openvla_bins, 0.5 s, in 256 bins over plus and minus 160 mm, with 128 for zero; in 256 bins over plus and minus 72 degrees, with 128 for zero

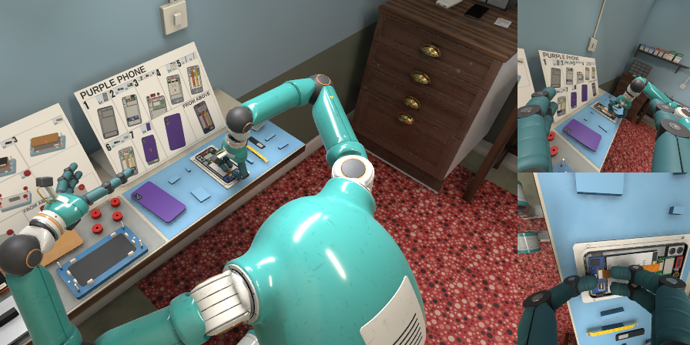R -86 -1 1314, -15 59 80, -69 -64 34, 14, tips 0 -16 130, 12 15 131, -12 15 131. L -344 1 922, 33 -62 71, 91 3 -40, 126, tips 0 75 145, 12 -74 147, -12 -74 147. Base. Camera 967, 4 -70 -72

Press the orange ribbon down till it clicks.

128 131 131 128 128 128 28 128 128 128 128 128 128 128 128 128 128 128 128 128 128 128 255 128 128 128 128 128 128 128 128 128 128 128 128
